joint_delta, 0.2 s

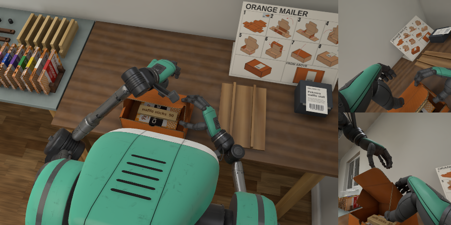R joints 4 12 -14 103 113 -33 -57, 491 -1 894, 27 92 -29, 69 2 72, 66, tips 15 6 125, 21 87 125, 4 87 125, -13 87 122, -28 88 109. L joints 51 24 -33 124 28 -95 30, 508 55 1016, 20 -7 -98, -92 33 -21, 61, tips 15 -9 125, 21 -84 125, 4 -85 125, -13 -85 121, -27 -83 111. Torso joints 230. Base. Camera -117 -74 1890, 51 11 -85, 20 -98 -1

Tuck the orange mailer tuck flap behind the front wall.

R501499500499500500500483t501515499i500491500m500496500r500495500l500496500 L498499499501498500503499t500500499i500500500m500500500r500499500l499497499 B500500500
